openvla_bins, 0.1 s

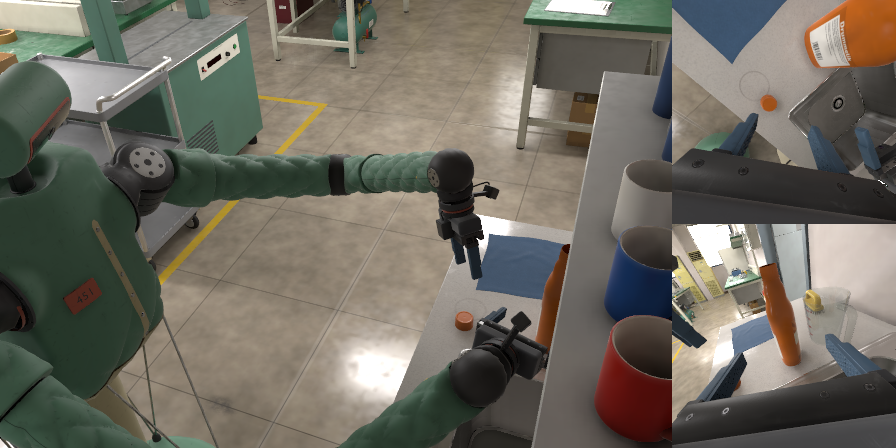R 355 189 1108, 64 -25 73, 76 34 -55, 110. L 272 85 1256, 24 90 36, 21 32 -92, 70. Camera 1006, -7 -80 -60

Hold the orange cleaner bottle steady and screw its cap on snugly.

136 129 138 127 126 127 255 129 140 134 138 117 131 162
